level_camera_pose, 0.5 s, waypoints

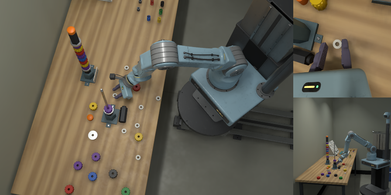R -146 1464 572, -71 68 -21, -27 2 96, 34. Base. Camera 2211, 1 94 34, 100 -1 0
R463866393429568479473502596034 B500500500

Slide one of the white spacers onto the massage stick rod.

R462871392429567480474502596034
